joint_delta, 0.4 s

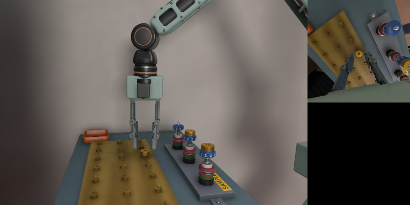R joints 41 29 16 100 -10 52 -96, 468 -240 910, 0 0 -100, -97 26 0, 39. Torso joints 304. Base. Camera 568 377 1125, -19 -97 -17, -98 20 1

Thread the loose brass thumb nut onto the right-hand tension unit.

R499506499504498490501500 B500500500
